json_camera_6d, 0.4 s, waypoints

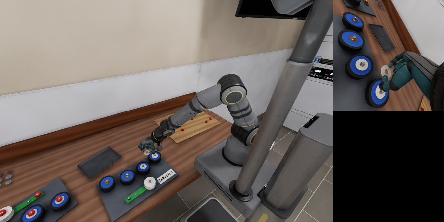R -103 220 831, -2 85 52, -93 -20 29, 17, tips 14 18 91, 14 58 92, 5 37 53. Base. Camera 1540, 3 -86 -51
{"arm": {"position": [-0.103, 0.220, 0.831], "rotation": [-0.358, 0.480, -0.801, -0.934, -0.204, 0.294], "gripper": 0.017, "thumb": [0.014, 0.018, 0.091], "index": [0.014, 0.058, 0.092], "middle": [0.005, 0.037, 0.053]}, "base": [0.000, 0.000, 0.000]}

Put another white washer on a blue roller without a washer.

{"arm": {"position": [-0.175, 0.262, 0.754], "rotation": [-0.166, 0.510, -0.844, -0.986, -0.113, 0.126], "gripper": 0.002, "thumb": [0.014, 0.024, 0.089], "index": [0.015, 0.051, 0.090], "middle": [0.005, 0.037, 0.053]}, "base": [0.000, 0.000, 0.000]}
